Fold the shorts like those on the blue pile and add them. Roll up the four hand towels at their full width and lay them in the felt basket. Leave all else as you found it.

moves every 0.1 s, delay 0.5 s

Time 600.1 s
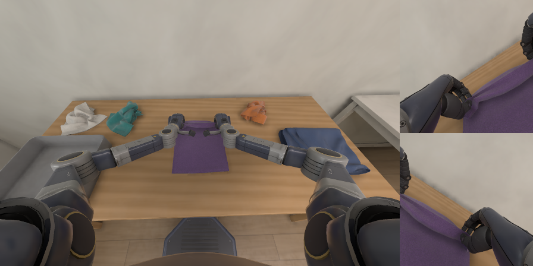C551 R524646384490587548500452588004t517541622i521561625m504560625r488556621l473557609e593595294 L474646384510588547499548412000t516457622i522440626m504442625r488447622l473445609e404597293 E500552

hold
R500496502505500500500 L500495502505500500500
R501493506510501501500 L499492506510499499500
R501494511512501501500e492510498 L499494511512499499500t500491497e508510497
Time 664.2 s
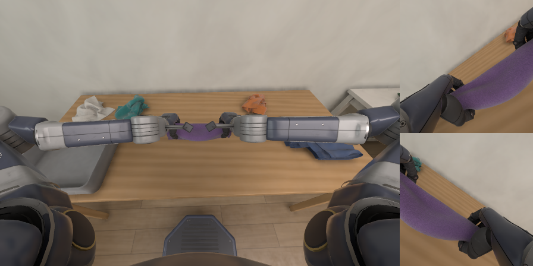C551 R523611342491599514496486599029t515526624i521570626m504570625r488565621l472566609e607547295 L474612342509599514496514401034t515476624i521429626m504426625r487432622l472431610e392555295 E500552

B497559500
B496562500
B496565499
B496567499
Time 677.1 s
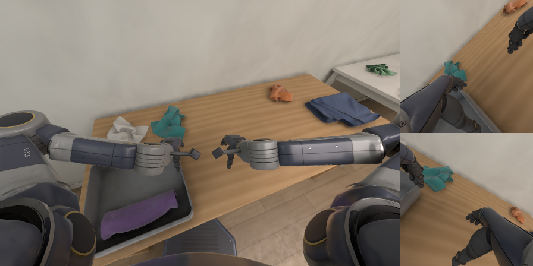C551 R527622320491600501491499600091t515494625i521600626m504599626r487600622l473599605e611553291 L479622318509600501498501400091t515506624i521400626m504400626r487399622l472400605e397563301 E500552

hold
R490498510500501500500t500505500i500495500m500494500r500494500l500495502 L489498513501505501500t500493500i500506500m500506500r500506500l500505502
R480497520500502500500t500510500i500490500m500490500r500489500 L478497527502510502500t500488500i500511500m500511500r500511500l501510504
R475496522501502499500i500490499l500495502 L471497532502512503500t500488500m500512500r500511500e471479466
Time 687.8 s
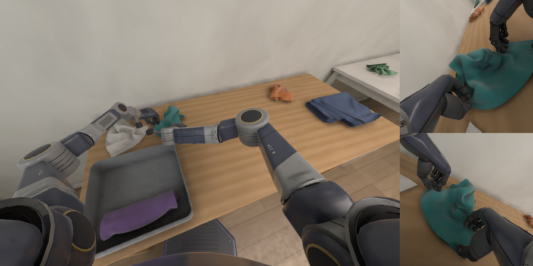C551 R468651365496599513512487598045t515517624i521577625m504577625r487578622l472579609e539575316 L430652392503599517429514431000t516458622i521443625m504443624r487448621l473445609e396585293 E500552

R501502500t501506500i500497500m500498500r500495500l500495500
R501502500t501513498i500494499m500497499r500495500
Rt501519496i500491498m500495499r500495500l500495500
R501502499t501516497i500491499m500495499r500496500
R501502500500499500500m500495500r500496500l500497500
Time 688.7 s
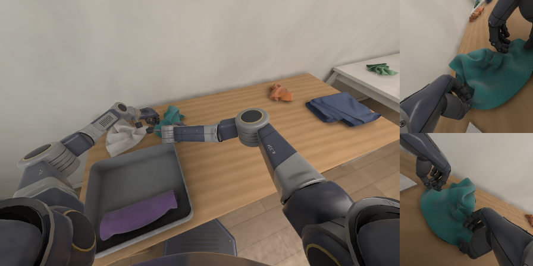C551 R468651366496599510511490599026t516531622i521571624m504573624r487572622l472574609e539576316 L430652392503599517429514431000t516458622i521443625m504443624r487448621l473445609e396585293 E500552

R501501500500499501500t500503499i500495499m500497500r500497500l500497500e501499500
R501502499500499501500t500503500m500497500r500497500l500497500e501499500
R501502499501498500500t500503500i500496500r500497500e500499500
R501501499m500498500l500498500
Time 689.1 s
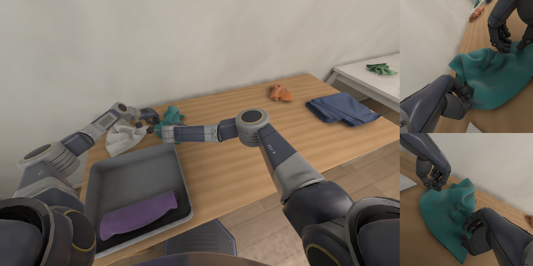C551 R468651366496599511511489599011t516540621i521565624m504567624r487567622l472569609e539576316 L430652391503599517429514431000t516458622i521443625m504443624r487448621l473445609e396585293 E500552

R501501499500498500500t500503499i500496499m500497500r500497500l500497500
R501502499501498500500t500503499i500496499r500497500
R501502499502498500500i499496499m500497500l501497500
R501501499502497500500
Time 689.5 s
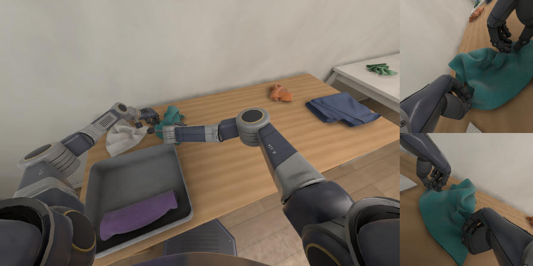C551 R468651367496599512509488599004t516543620i521561623m504563624r487563622l472565609e540575316 L430652391503599517429514431000t516458622i521443625m504443624r487448621l473445609e396586293 E500552

R501501499502497500500t500503499i500496499m500498500r500499500
R501501499501498500500r500499500l500499500
Rr500498500l500499500
Rt500503499i500497500m500498500
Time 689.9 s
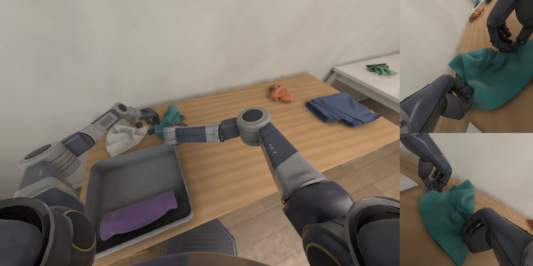C551 R468652367496599514506486599000t516546620i521558623m504560624r487559622l472562609e540575316 L430652391503599517429514431000t516458622i521443625m504443624r487448621l473445609e396586293 E500552

Rl500499500
Rl500499500
Rt501504499i499496499m500498500r500499500l500498500
hold
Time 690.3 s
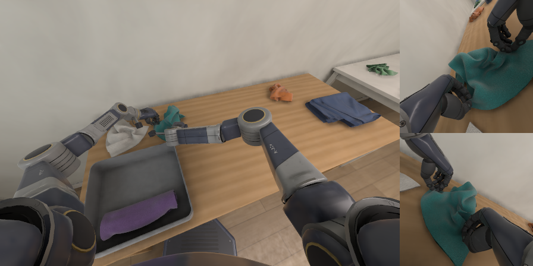C551 R468652367495598517503483599000t516546620i521556623m504559624r487558622l473560609e541575317 L430652392503599517429514431000t516458622i521443625m504443624r487448621l473445609e396586293 E500552

Rt501505499r500499500
Ri500495498m500498499r500498500l500499500
Rt501506498
Rm500497499l500499500
Rm500498500
R501502499
R504502503
R506501507
R508501509l500499500
R509502509
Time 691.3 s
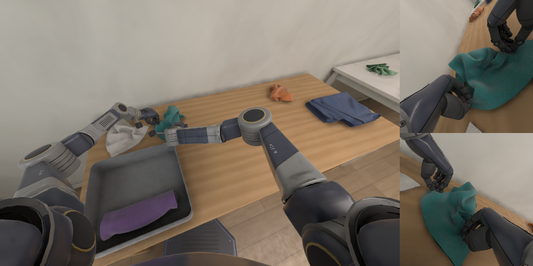C551 R468651367495598517503483599000t516547621i521556624m504556623r487554622l473556609e541575317 L430652392503599517429514431000t516458622i521443625m504443624r487448621l473445609e396586293 E500552

R509502509
R508501509
hold
hold
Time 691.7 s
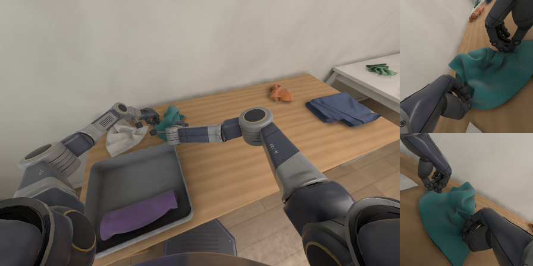C551 R469651369495598517502483599000t516547621i521556624m504555623r488554622l473556609e542575317 L430652392503599517429514431000t516458622i521443625m504443624r487448621l473445609e396586293 E500552

hold
R502496500t501504498i500496499l500501500
R502490500t500497501i500499500m500503501r500503500l500504500
R501489500498504500500t499488503i500504501m500506501r500507500l500506500e497493501
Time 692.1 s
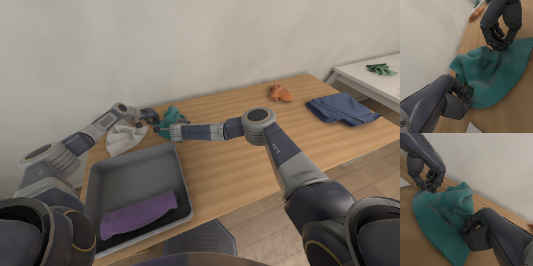C551 R472651373495599517503484599000t516547621i521556624m504555623r488554622l472555609e544575317 L430652392503599517429514431000t516458622i521443625m504443624r487448621l473445609e396586293 E500552

R500491500496508500500t499486504i500505501m500507502r500508500l500506500e490494500
R499491500496510501500l500506500e489497499
R499492500496509501500t500492502i500505501m500504501r500505500l500506500e490498499
R500495498498506500500t500494500i500505500m500504500r500505500l500506500
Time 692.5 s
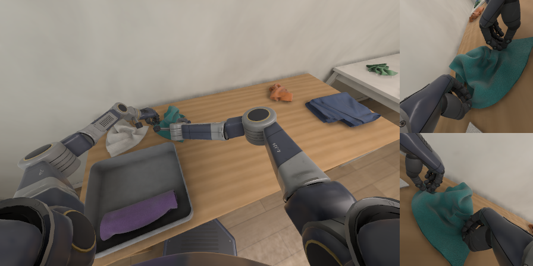C551 R472650373495599516503484599000t516547620i521556624m504555623r488554622l472556609e545575317 L430652392503599517429514431000t516458622i521443625m504443624r487448621l473445609e396586293 E500552

R500498496t500496500i500503500m500503500r500503500l500503500
R500499495500501500500t500493500i500507500m500506500r500506500l500506500
R500500494t500497500i500503500m500503500r500502500l500503500
R500500494t500491500i500509500m500508500r500508500l500509500
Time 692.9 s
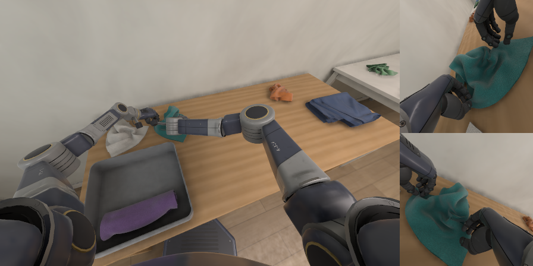C551 R472646373496599512514489598013t515533624i521561625m504562625r487562622l472563609e542573317 L430652391503599517429514431000t516458622i521443625m504443624r487448621l473445609e396586293 E500552

R500500495500501500500t500497500i500502500m500503500r500502500l500503500
R500500495t500490500i500509500m500509500r500509500l500509500
R500500495t500497500i500502500m500503500r500503500l500502500
R500500495t500490500i500510500m500510500r500510500l500510500
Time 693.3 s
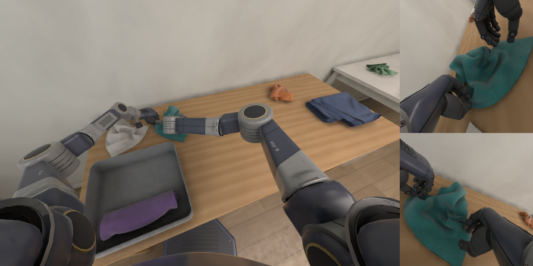C551 R472645372497599511518490598025t515527625i521567625m504567625r487568622l472569610e540572317 L430652391503599517429514431000t516458622i521443625m504443624r487448621l473445609e396585293 E500552

R500500495t500498500i500502500m500502500r500502500l500502499
R500500494t501490500i500510500m500509500r500510500l500509499
R500500495i500507500m500507500l501505500
R501499497i500507500
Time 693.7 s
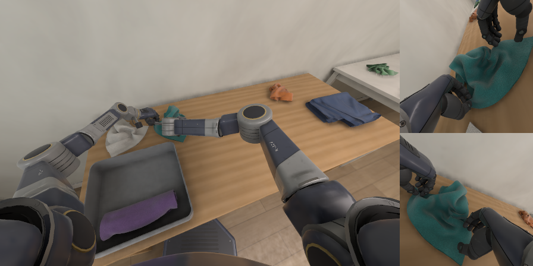C551 R471646370497599511519490598039t515520625i521574625m504574625r487574622l472577610e540572317 L430652391503599517429514431000t516458622i521443625m504443624r487448621l473445609e396585293 E500552

Rt500497500
R501499499l500501500
hold
R500501498t500504500i500496500m500496500r500496500l500498500
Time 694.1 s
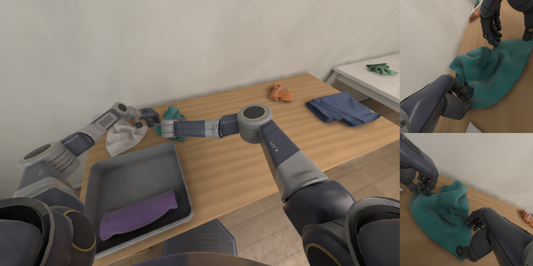C551 R471646368497599511519490598050t515514625i521579625m504579626r487580622l472582609e540572317 L430652391503599517429514431000t516458622i521443625m504443624r487448621l473445609e396585293 E500552

R500505495502502500500i500495500m500495500r500495500l500492500
R500510493504503500500i500495500m500495500l500495500
R500512494503502499500t500504500i500495500m500495500r500495500
R501512497t500504500i500496500l500499499
R502508499e495501499
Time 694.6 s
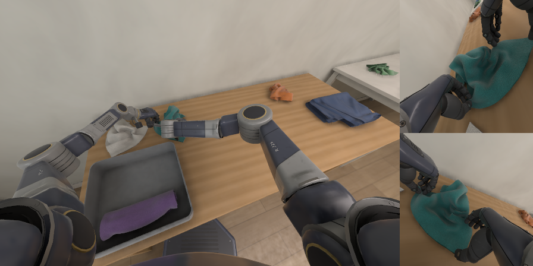C551 R471646368497599511519490598064t515507625i521586625m504586626r487586622l473589609e540572317 L430652391503599517429514431000t516458622i521443625m504443624r487448621l473445609e396585293 E500552

Ri500498500r500494500l500493500e497498500
Rt500509499i500494499m500496499r500494500 Li499510497
Rt501516498i500491499m500494499l500495500
Rt501516498i500491499m500494499r500497500l500497500 Lt501489496l500501500
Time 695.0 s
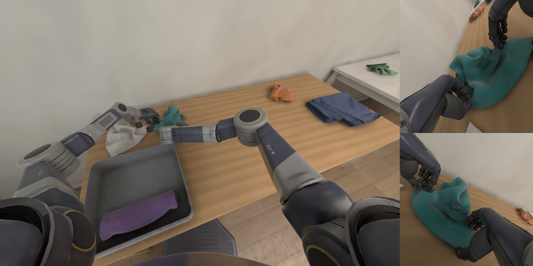C551 R471650366498599514522486597053t515512625i521580625m504580626r487580622l473582610e538575316 L430652391503599517429514431000t516458622i521443625m504443624r487448621l473445609e396585293 E500552

R500501498501500500500t500512498i499492499m500494499r500496500l500496500 Lm501503499
R500501497t500504500i500494500m500495500r500494500l500494500
R500501496501499500500t499500500m500496500r500494500l500494500
R500501496t499497501i500497500m500497501r500495500l500495500 Lm500503499
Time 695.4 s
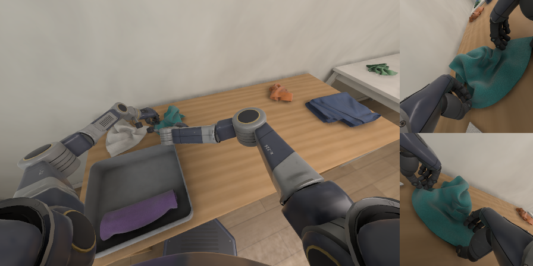C551 R471651366498599514522486597044t516517624i521576625m504577625r487574622l473576609e537575316 L430652392503599517429514431000t516458622i521443625m504443624r487448621l473445609e396586293 E500552

R500501496501499500500i500497500m500497501r500496500l500496500
R500501496r500497500l500497500
R500501496501500500500t500504499i500495499m500496499r500497500l500497500 Lt501488496r500501500
R500501496501499500500t500506499i500494499m500496499r500497500
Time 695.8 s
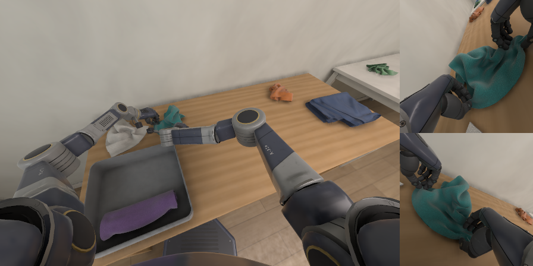C551 R471651366498599516522485596024t516531623i521569625m504570624r487569622l473571609e537575316 L430652391503599517429514431000t516458622i521443626m504444624r487448621l473446609e396585293 E500552

R500502495501499500500t501511498i500492499m500495499l500498500 Lm500504499l500501500
R500501496501499500500t501511497i499493498m500496499 Li500511496
R500501496501499500500t501510497i499492498m500496499r500498500l500497500
R500501496502499500500m500496499r500497500l500497500 Lt501488495
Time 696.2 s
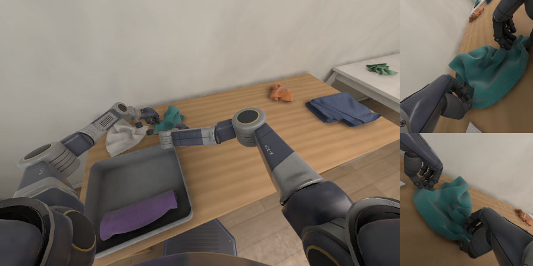C551 R470651365498598518521483596024t515528623i521567625m504568625r487564622l472566609e537575316 L430652392503599517429514431000t516458622i521443626m504444625r487448621l473446609e396585293 E500552

hold
R501501497500499500500t500505499m500497500l500498500 Lr500501500
R501501498t500503499i500495499r500499500
Rt500502500i500496499
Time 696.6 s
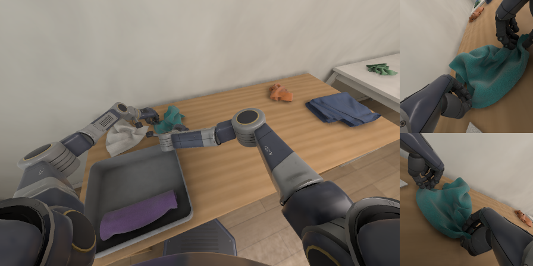C551 R470651364498598520520481596010t516537622i521562624m504563624r487561622l472563609e537575316 L430652392503599517429514431000t516458623i521443626m504444625r487449621l472447609e396585293 E500552

Rt499500500r500498500l500499500
Rt499499501i500497500m500499500
Rt500502500i500496500m500498500l500499500
R501501497501499499500t500508498i500493499m500497500
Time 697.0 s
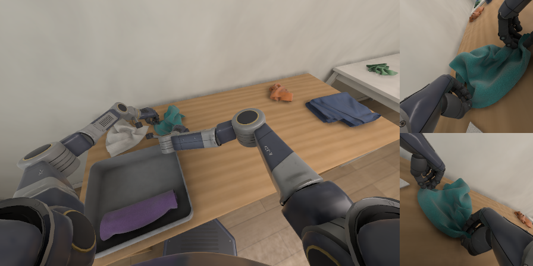C551 R470652363498598522519479596007t516538621i520561624m504561624r487558622l472560609e537576316 L430652392503598517429514431000t516458623i522443626m504444625r487449621l473447609e396585293 E500552

Rt501510497i500492498m500496499r500499500l500498500
R500501497500499500500t500510497i500491497m500495499r500498500
Rt500510497i500491497l500498500
Rr500498500l500498500
R501500499t500510496i500491497m501496499
Rr500498500
Ri499490497l501499500
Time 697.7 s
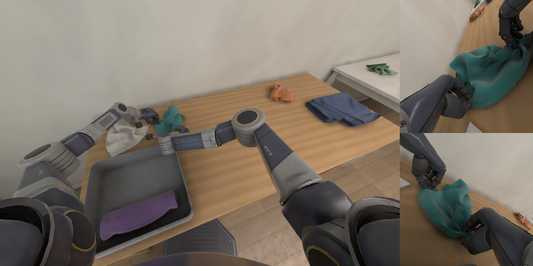C551 R470651363499597523518477596006t516538622i521560625m504559625r487556622l472558609e537575316 L430652392503598517429514431000t516458623i522443626m504444625r487450621l473447609e396585293 E500552

hold
Rt500511496
hold
Rm500497499l500499500
R501499499t501516494i500488496m500495498 L501499499499501500500t501483493i498514495m501505498
R501495500497502501500t502521491i500485495m500494498 L501495500496505500500t502478490i498517494m501507497
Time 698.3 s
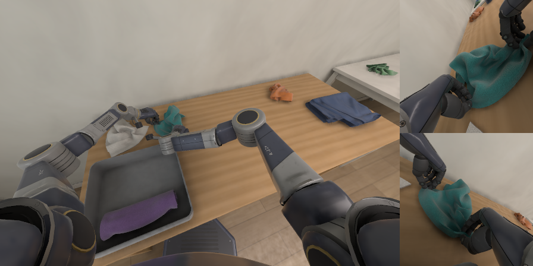C551 R470651363499597523517477596004t517539622i521558625m504557624r487553622l473555609e537575316 L430652392503598517429514431000t516458623i522443626m504444625r487450621l473447609e396585293 E500552

R502492501495503502500t502522490i500485494m500493497r500499500 L501491501494509500500t502477489i498517493
R502490502494503503500t502522490i499485494l500499500 L501488501494510499500i499517493m500507497l500501500
R502489501494503503500t501523490i498485494m500493497r500498500 L501487500493510499500t503476489r500501501
R502488501494503503500 L501488500493510499500i500518493
R502488501494503503500t502523490l500499500 L501488501493510499500m501507497r500501500l500501500
R502490501495503502500t502523490i500484494l500499500 L501489499494509499500
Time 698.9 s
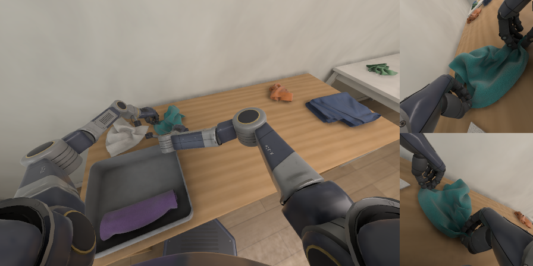C551 R470650363498598521519479596002t517539623i521557625m504556624r487553622l473554609e538575316 L430651392503599514427512433000t516458623i521443626m504445625r487450621l473447609e398585295 E500552

R502491501495502502500r500499500 L502492497496505500500l500501500
Rt502524489m501493497l500499500 L502496497499502500500t502476488i499519492m501508496
R501497499i498484494
R500499498500500500500l500499500
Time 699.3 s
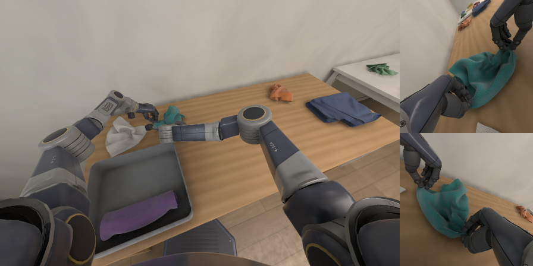C551 R470646363495599511524490596001t516540623i520557625m503555624r487551622l473553609e540573317 L430646392506600502416506445000t516457623i521443626m503445625r487450622l472448609e406580303 E500552

R501499499
Ri498484493m501493497r500499500
hold
R502498499e498496501 L501497497501499501500
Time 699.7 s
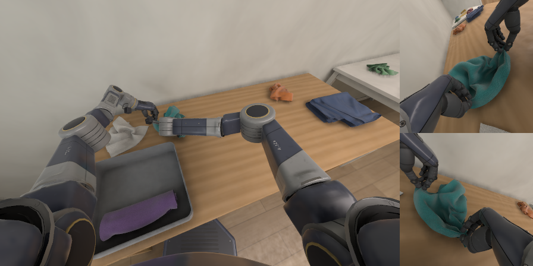C551 R470643364492600506527496596001t517539623i523556625m504554624r487550622l472552609e541572317 L430644392507600497413505451000t516457623i523443626m504445625r487451621l472449609e417577310 E500552

R503495498t501525488 L502493495503498502500
R503492497501500500500 L502490494505498503500r500501500e467498481
R503490498 L504488493506497504500
R505489499501501500500 L505486494507496504500
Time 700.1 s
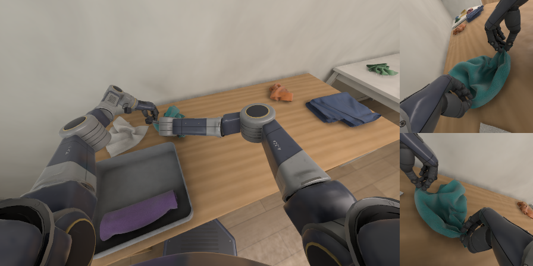C551 R471643364493600506527496596001t517539623i522556626m504554624r487549622l472551609e541572317 L430644392507600497413505451000t517456623i524444626m505445625r487451621l472449609e417577311 E500552

R507487500502501500500 L505484495506496502500
R507483502503500499500 L504481497504494499500
R507480503504500499500 L504480498503492496500
R507479504504501499500 L504479498503492495500
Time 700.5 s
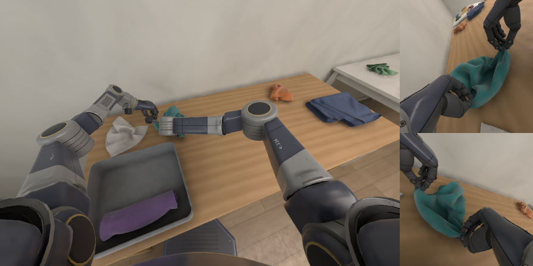C551 R471640363493600507527496596001t517539623i523556626m505554624r487549622l472551609e542570317 L431641391504600502414504449000t517456623i524444626m505445625r487451621l472449609e407577305 E500552

R507480504504500499500t501525489 L504479498503492496500e490491493
R508480505504500498500 L503479499503492496500
R508480505504500499500e504488501 L504479499502492496500
R507480505505501499500e502486501 L504480499502492496500m500508496
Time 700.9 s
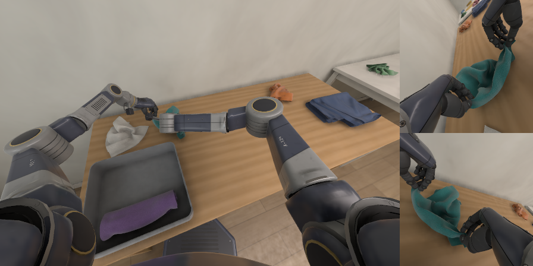C551 R474634364494599510528492596001t517539623i523556626m505554625r487549622l472551609e544567318 L432634390502599510419507442000t516456623i524444626m505445625r487452621l472449609e396574297 E500552

R508480504505500499500i497483493l500499500 L504479499503492497500
R509479503504498499500 L506479498503493497500
R511477505504498499500m500492497 L507477498503493497500
R511479505503498499500 L508479497503493497500e496486497
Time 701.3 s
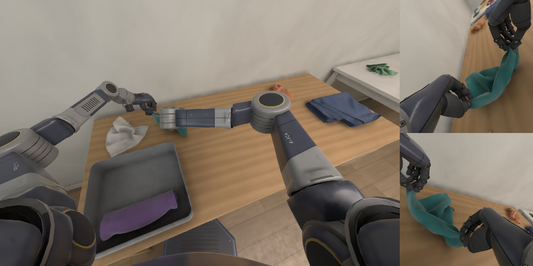C551 R477626367496599516528485595001t517539623i523556626m505554625r487549622l472551609e547563319 L433625390507599515427515433000t516456623i524444626m505445625r487452621l472449609e391571293 E500552

R511479505503498499500t502525489 L507479498503494497500e496482496
R510479504504498500500t502525488r500499500 L507479498502494497500e498484499
R510479504504498500500i498482493m500492496 L507479498502493497500
R511479504504497499500t502525488 L507479498503493497500
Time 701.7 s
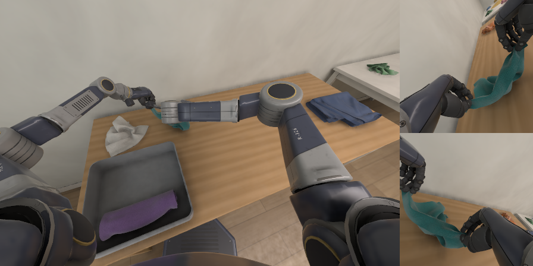C551 R480616369497597523527479594000t517540623i522557626m505554625r487549622l472550609e550556319 L435615390510598519436521426000t516456622i524444626m504445625r487452621l472449609e387566289 E500552

R511479505504497499500 L508479498503494497500
R510479504504498499500t502526488l500499500e510489498 L508478497503494497500
R511479504504498499500i498481492m501492496e511487497 L507479497502493497500
R511479504503498499500e513487496 L507479498502493497500
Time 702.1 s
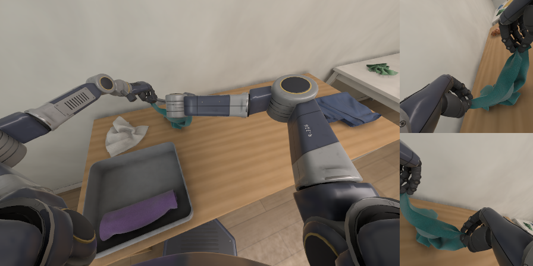C551 R484607372497596528524473593000t517540623i522557626m504554625r487549622l472550609e555552319 L438607390512596524445527421000t516456622i524444626m504445625r487452621l472449609e385559287 E500552

R509484503503498500500r500499499 L506484498502495498500
R504492501 L504491499e501495500
Le500503501
hold
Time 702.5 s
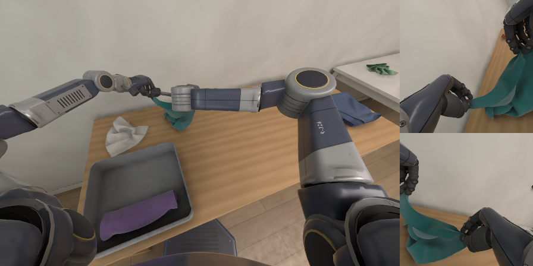C551 R488598375498594534520467592000t517540623i522557626m503553625r487548622l472550609e561548318 L441598390514595530455533417000t515455622i524444626m504445625r487452621l472449609e384552285 E500552

R501500499
hold
hold
R502499498
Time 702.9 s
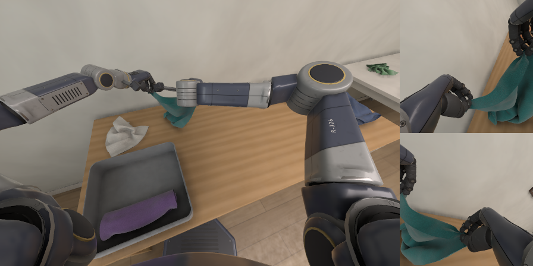C551 R491593376497593537517464592000t517540623i525555626m503553625r487547621l472549609e564544317 L443593390515594532461535415000t515455622i524444626m504445625r487452621l472449609e384544284 E500552

L501499498
R502499499
hold
hold
